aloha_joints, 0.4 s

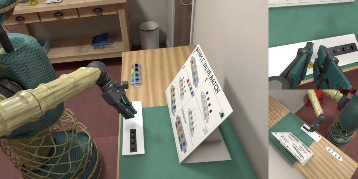R joints 134 46 57 131 80 75 100, 644 -180 73, 51 -15 -85, -29 -96 0, 13. Torso joints 421. Base. Camera 839 -838 766, -18 75 -64, 98 15 -10
[2.331, 0.809, 0.998, 2.294, 1.392, 1.317, 1.737, 0.11, 0.421, 0.000, 0.000, 0.000]

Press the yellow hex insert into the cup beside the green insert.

[2.299, 0.695, 1.085, 2.272, 1.426, 1.252, 1.658, 0.00, 0.420, 0.000, 0.000, 0.000]
